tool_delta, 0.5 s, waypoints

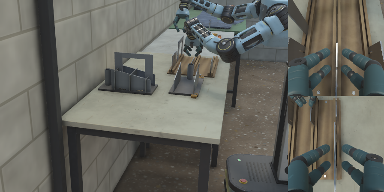R 236 397 2298, -12 88 -46, -97 0 25, 21, tips 19 -19 131, 19 19 131, -19 19 131, -19 -19 131. L 290 489 2078, 14 80 58, 97 0 -24, 21, tips 18 19 131, 19 -18 131, -19 -18 131, -19 18 131. Base. Camera 597, 0 35 94, 100 -1 0

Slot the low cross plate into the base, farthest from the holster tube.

R500500500500500500501i500500500m500500500 L463502543500500500488t500493500i500506500m500507500r500493500 B500500500
